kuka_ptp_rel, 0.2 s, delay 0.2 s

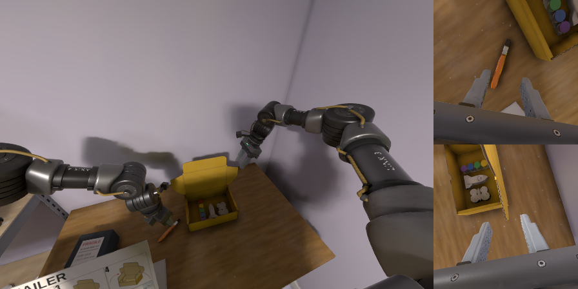R joints 100 36 -111 70 -61 34 -140, 632 -279 1062, 0 44 -90, 100 0 0, 45. L joints 96 17 -118 108 -55 -11 -46, 496 98 952, 14 -14 -98, -70 -71 1, 46. Torso joints 833. Base. Camera 139 -23 1547, 79 -22 -57, -26 -97 0

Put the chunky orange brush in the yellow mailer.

R: PTP_REL {A1 0.09, A2 0.07, A3 0.16, A4 0.44, A5 -0.05, A6 -0.28, A7 0.31}
L: PTP_REL {A1 -0.08, A2 0.50, A3 -0.02, A4 0.43, A5 0.39, A6 -0.42, A7 -0.50}
